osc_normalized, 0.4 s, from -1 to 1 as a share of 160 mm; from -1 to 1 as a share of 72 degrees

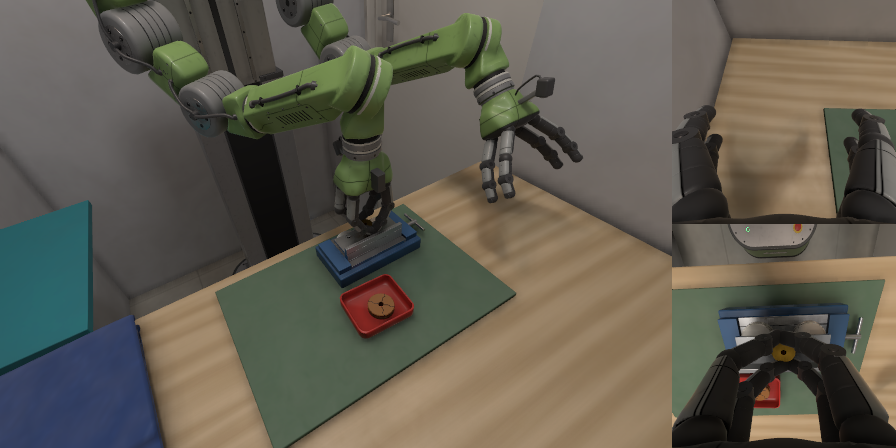R 491 47 80, 0 0 -100, 1 100 0, 0, tips 19 -7 146, 18 0 144, -18 6 147, -18 -1 144. L 625 303 147, 71 1 -70, 1 -100 0, 126, tips 18 82 142, 18 -82 142, -18 -82 142, -18 82 142. Base. Camera 887 -194 494, -68 31 -66, 49 87 -9

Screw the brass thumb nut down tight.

[-0.003, -0.003, 0.004, -0.001, 0.000, 0.004, 0.55, -0.002, -0.061, 0.003, 0.000, 0.104, 0.007, 0.000, 0.075, 0.003, 0.000, -0.100, 0.003, 0.000, 0.000, 0.000, 0.000, 0.000, 0.000, -1.00, 0.000, 0.000, 0.000, 0.000, 0.000, 0.000, 0.000, 0.000, 0.000, 0.000, 0.000, 0.000, 0.000, 0.000, 0.000]
